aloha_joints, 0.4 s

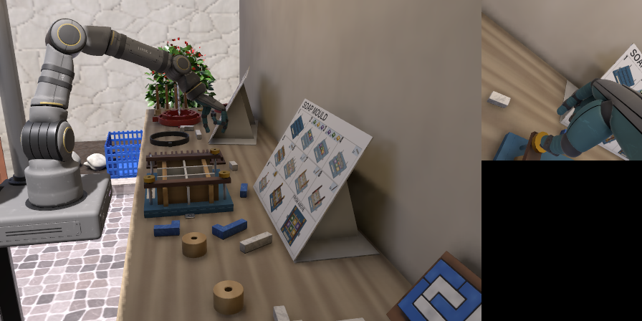R joints -79 22 -57 101 -11 39 51, 500 186 156, 0 0 -100, 96 -27 0, 22, tips 12 15 104, 13 63 105, 5 36 62. Torso joints 535. Base. Camera 349 -1107 490, 17 93 -32, 98 -18 0
[-1.375, 0.379, -0.991, 1.767, -0.189, 0.681, 0.889, 0.27, 0.012, 0.015, 0.104, 0.013, 0.063, 0.105, 0.005, 0.036, 0.062, 0.535, 0.000, 0.000, 0.000]

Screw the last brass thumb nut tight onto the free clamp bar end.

[-1.390, 0.334, -1.005, 1.711, -0.211, 0.766, 0.872, 0.27, 0.013, 0.016, 0.104, 0.013, 0.062, 0.105, 0.005, 0.037, 0.062, 0.535, 0.000, 0.000, 0.000]
